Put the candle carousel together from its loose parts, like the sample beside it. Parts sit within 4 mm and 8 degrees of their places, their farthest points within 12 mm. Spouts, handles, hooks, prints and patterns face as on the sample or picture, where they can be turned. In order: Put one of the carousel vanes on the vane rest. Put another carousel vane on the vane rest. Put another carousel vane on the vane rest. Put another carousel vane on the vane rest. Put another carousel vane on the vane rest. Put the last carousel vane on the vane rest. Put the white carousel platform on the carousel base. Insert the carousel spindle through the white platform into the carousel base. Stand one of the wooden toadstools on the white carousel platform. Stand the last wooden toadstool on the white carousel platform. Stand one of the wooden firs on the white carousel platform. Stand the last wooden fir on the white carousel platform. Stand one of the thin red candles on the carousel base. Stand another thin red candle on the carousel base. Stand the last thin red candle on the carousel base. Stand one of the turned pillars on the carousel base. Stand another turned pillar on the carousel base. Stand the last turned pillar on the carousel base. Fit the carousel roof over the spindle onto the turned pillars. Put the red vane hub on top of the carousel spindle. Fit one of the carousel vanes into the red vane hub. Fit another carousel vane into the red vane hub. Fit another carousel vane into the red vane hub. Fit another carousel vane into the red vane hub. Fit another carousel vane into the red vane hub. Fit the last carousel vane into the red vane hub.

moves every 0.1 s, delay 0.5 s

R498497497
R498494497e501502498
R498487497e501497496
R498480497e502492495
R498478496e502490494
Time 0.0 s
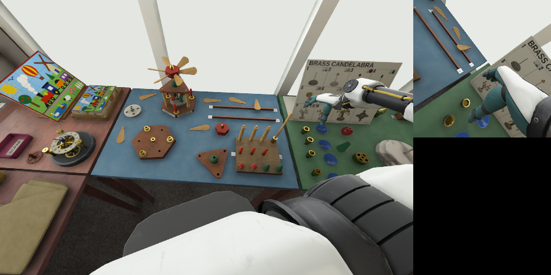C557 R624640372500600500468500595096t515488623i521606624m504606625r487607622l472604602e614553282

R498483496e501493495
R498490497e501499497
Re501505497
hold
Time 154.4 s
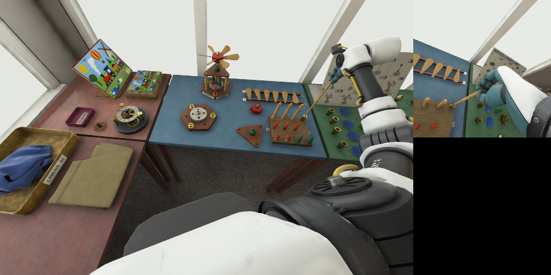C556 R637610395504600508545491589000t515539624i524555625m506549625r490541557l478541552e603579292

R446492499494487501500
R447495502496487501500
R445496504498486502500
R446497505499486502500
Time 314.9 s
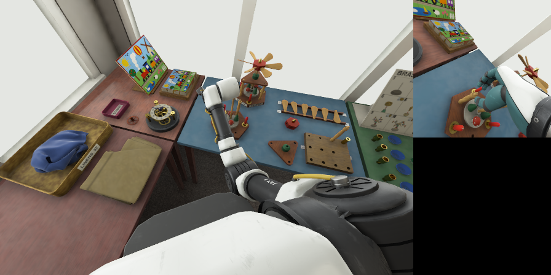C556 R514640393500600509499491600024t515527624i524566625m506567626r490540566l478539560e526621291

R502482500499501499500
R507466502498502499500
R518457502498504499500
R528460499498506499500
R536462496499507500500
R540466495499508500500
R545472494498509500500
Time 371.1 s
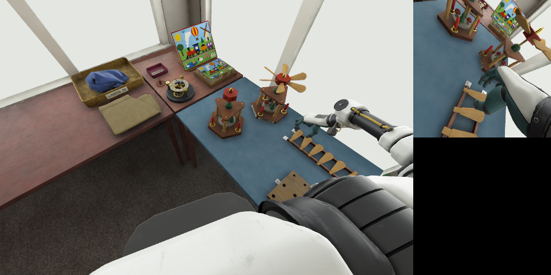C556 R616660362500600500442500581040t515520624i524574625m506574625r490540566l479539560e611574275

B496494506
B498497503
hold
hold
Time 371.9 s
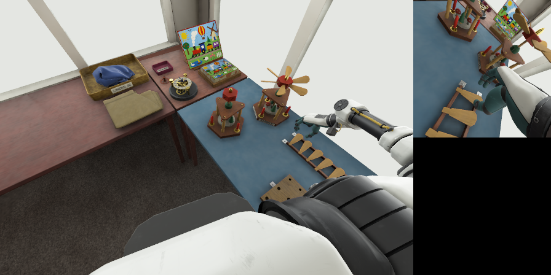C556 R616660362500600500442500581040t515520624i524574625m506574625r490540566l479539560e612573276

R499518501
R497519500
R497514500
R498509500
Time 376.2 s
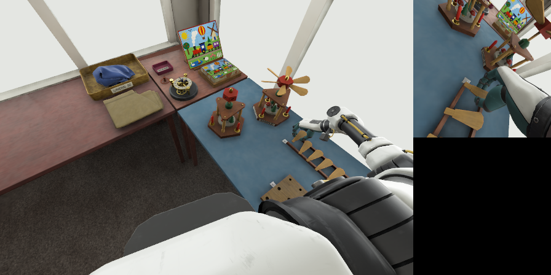C556 R616669362500600500442500581021t515528624i524562625m506565625r491540558l479540553e607586276

R453480507505490501500
R451480508506490501500
R451480508506491501500
R451480509507491501500
R453479511508492502500
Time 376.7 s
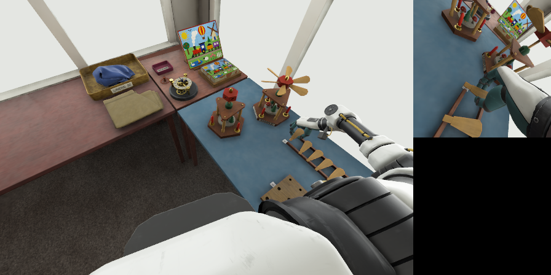C556 R608665364500600503436498577021t515528624i524562625m506565625r490542556l478541551e609583275

R455476514508493503500
R457474518508494503500
R460473521508496503500
R463472524508497504500
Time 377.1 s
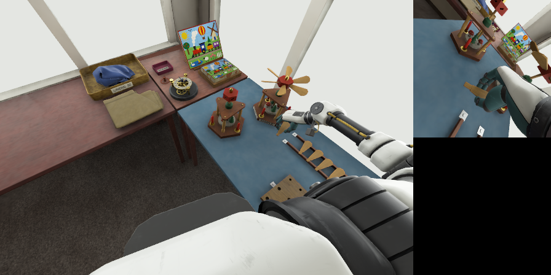C556 R590658368498600510427492568021t515528624i524562625m506565625r490542556l478541551e611581274

R467471527508499505500
R469471530508500506500
R472472534507501506500
R476473537506502507500
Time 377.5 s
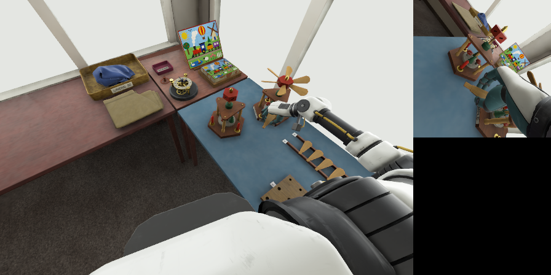C556 R571649374494598521420482558021t515528624i524562625m506565625r490542556l478541551e608587275

R482475537506505508500
R487478535505507508500
R489484527503507508500
R489489518502506507500
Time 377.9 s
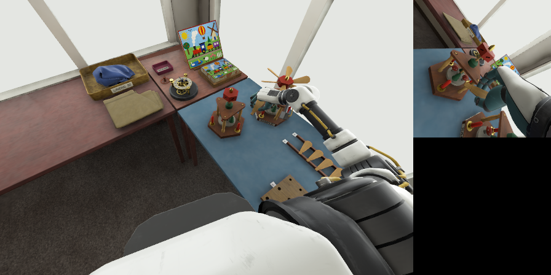C556 R557637386487594532421471553021t515528624i524562625m506565625r490542556l478541551e598597281

R492492510502505505500
R494494506501504504500
R496497502
hold
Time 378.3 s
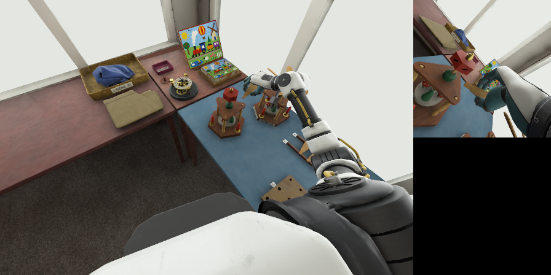C556 R549627403479589540428458555021t515528624i524562625m506565625r490542556l478541551e585603292

hold
hold
hold
hold
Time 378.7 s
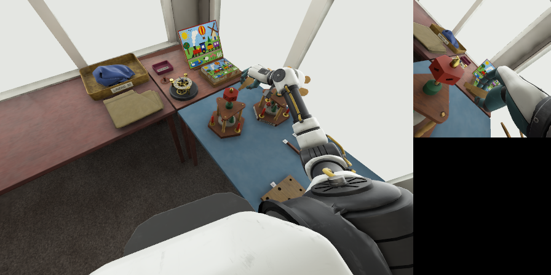C556 R546623409474586544436451559021t515528624i524562625m506565625r490542556l478541551e580605296

hold
R500498498
hold
R500498498
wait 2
R496498496502501499500
R493498494503501498500
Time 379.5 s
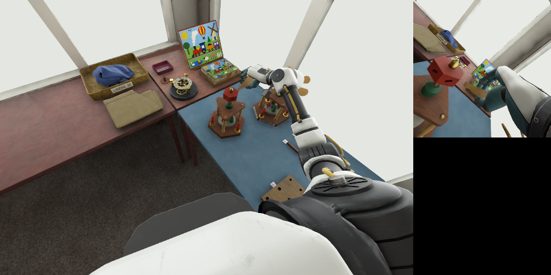C556 R546623409474586544437451560021t515528624i524562625m506565625r490542556l478541551e579605296

R492498493503501497500
R493497494503502498500
R493498494
R494498495
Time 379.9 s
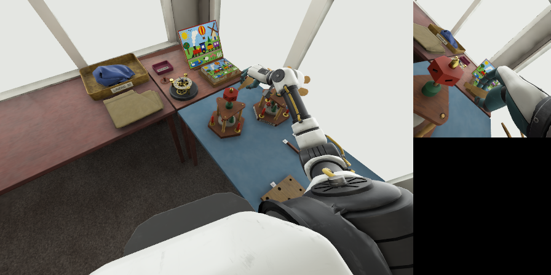C556 R546623409474586544437451560021t515528624i524562625m506565625r490542556l478541551e580605296

R495498496
R496497496
R497497496
R498497497
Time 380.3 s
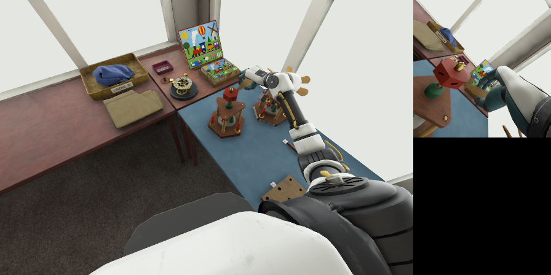C556 R543623407478585548437450559021t515528624i524562625m506565625r490542556l478541551e579608292

R498498498
R498500498t502516496m499490496r500501500
R498500497
R497498497
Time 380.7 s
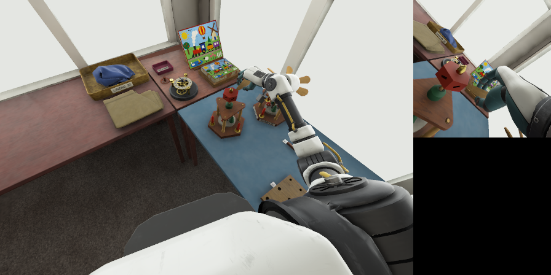C556 R541623405478585548437450559021t515528624i524562625m506565625r490542556l478541551e579609291

R497497497
R497498497
R496498496
hold
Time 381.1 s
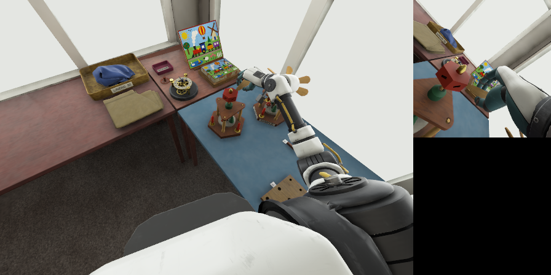C556 R541623405478585548437450559021t515528624i524562625m506564625r490543556l478541551e579609291

R497499497
R498499498
hold
hold
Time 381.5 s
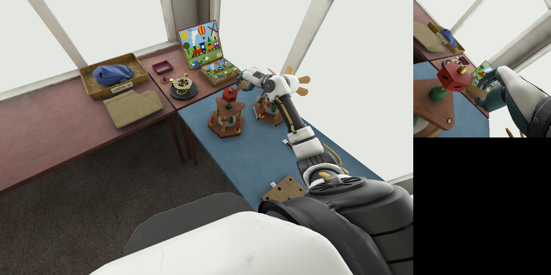C556 R540623404478585548437450559021t515527624i524561625m506564625r490543556l478541551e579609290

hold
R497497497501500498500
R495497495
R495498495501500499500
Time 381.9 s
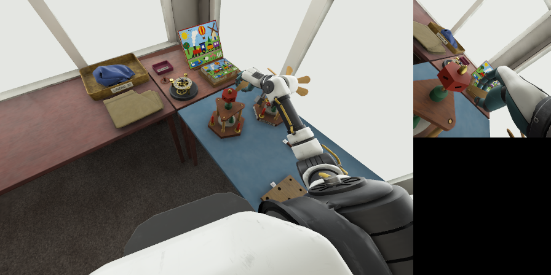C556 R539623404478585548437450559021t515527624i524561625m506564625r490543556l478541551e579610290

R497498497
hold
hold
Rt501518495i499493498
hold
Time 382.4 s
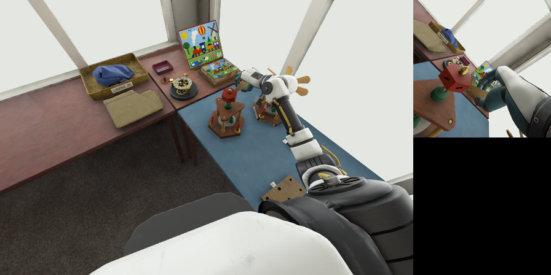C556 R539623403479585549436450559021t515527624i524561625m506564625r490543556l478541551e578610289

hold
R497498497
R495499495500500499500
R494499494
R494499495
R496499496
hold
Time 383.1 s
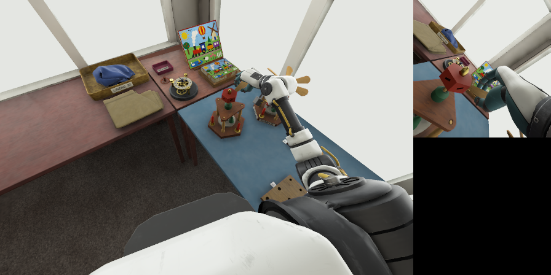C556 R538623403479585549436450558021t515527624i524561625m506564625r490543556l478541551e578611289

hold
hold
hold
hold
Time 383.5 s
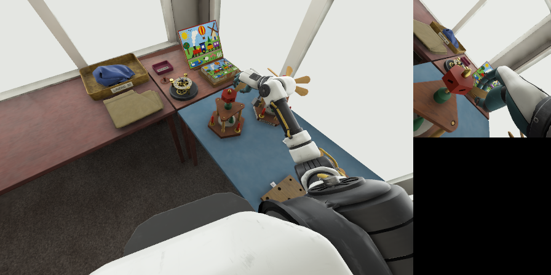C556 R537623401480585549435451558021t515527624i524561625m506564625r490543556l478541551e577612288

R503499501498500502500
R508501504497501504500
R509501501497505504500
R506499497499510502500
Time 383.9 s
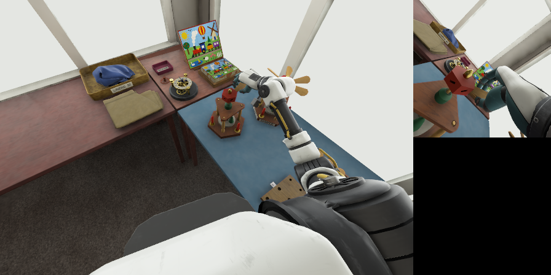C556 R536623401480585549436451559020t514527624i524561625m505564625r490543556l478541551e577612288

R504499493500514500500
R502498492500516500500
R502498491500517500500
R501499491500517499500
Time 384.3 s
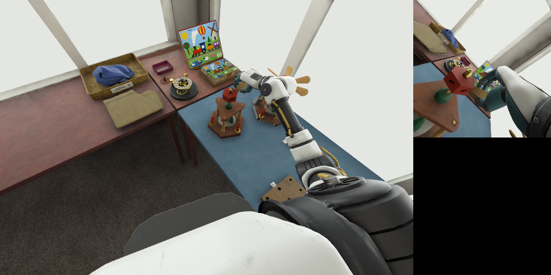C556 R538624402478585547437450560021t515527624i524561625m505564625r490543556l478541551e578611289

R501499490500518499500
R500498490500518500500
R500498490501518500500
R500499491501518499500
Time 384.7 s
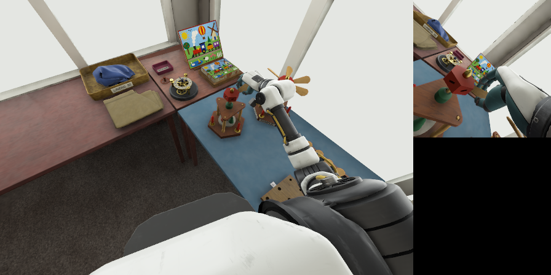C556 R541624401485586550451450571021t515527624i524561625m505564625r490543556l478541551e577614284

R499499491500518499500
R498498491500518499500
R497498491500518499500
R497499491500518500500
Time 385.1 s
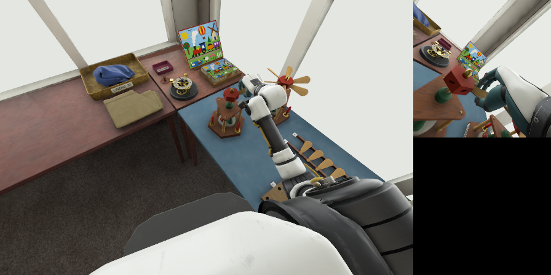C556 R542624397498586552471450582021t515527624i524561625m505564625r490543556l478541551e568621279

R497499491500517500500
R497498491500516499500
R497498493500514499500
R497499495500510500500t502513496i499494498m500493497
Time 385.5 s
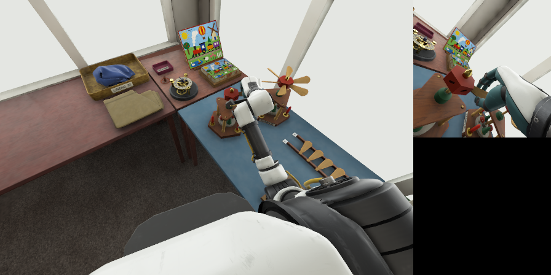C556 R543624393512585551493450586021t515527624i524561625m505564625r490543556l478541551e555626276

R498499497500506500500t501505499i499498499m500498499
Rt500499500i500501500m500501500
Rt500497500i500503500m500503500
Rt500495500i500505500m500505500
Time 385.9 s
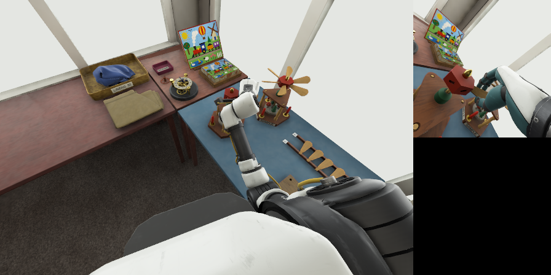C556 R543624389525585546515450585021t515527624i524561625m505564625r490543556l478541551e542628275

R499498499t500491500i500513500m500510500r500499502l500500503
Rt500495500i500510500m500507500r500498506l500499503
Rr500499504l501498506
Rm501501500l500499503
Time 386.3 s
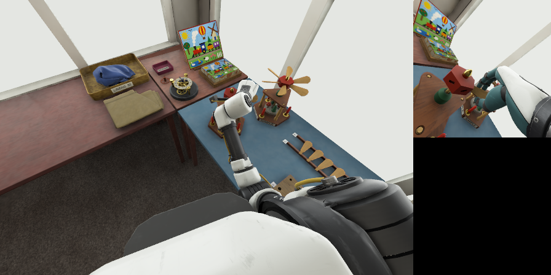C556 R542624388529585543524450583023t515526624i524562625m506565625r490543556l478541551e537628276

Rr500500502l500500503
R499497499l500500502
R497491495r500500502
R495485492r500500502l500500502
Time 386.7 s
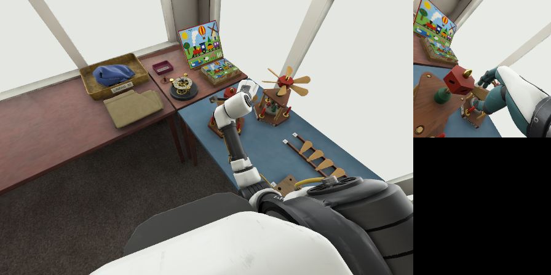C556 R542624388529585543524450583041t515519624i524574625m506574625r490541560l478541554e537628276

R494483492r500500502l501500501
R494486493r500500502l501500501
R496491495
Rr500499501
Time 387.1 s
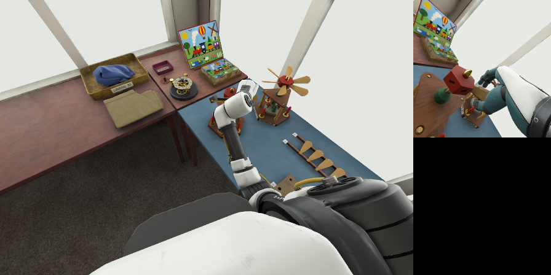C556 R542624388529585543524450583041t515519624i524574625m507574625r490541562l478540557e537628276

Rr500499501
hold
hold
R511495489496495499500
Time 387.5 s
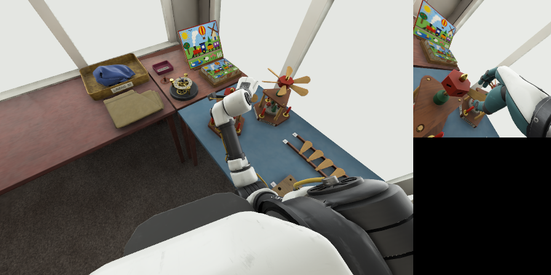C556 R540618385529585543523450583041t515519624i524574625m507575625r490541565l479540559e533628276

R523493479493489499500
R530495474490486498500
R531500474488486498500
R529505477486486497500
R526510481485486496500
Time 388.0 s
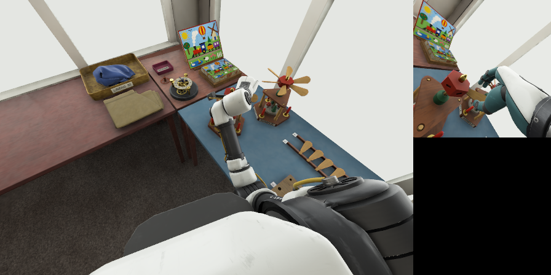C556 R540618385529585543524450583041t515519624i524574625m507575625r490540566l479540559e533628276

R524514485484487495500
R524519488483488496500
R526524492482488497500
R529528495481487497500
